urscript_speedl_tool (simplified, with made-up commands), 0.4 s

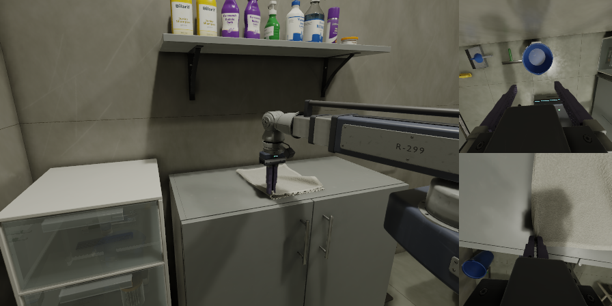R 142 351 780, 0 100 0, 92 0 39, 5. L -184 350 -183, 0 100 0, -31 0 95, 80. Camera 1182, 0 27 96, 100 0 0

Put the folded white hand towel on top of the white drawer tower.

right: speedl(in_tool([0.022, -0.030, -0.016, 0.41, 0.40, 0.17]), a=5)
right: rq_move(252)
left: speedl(in_tool([0.000, 0.000, 0.000, 0.00, 0.00, 0.00]), a=5)
left: rq_move(0)
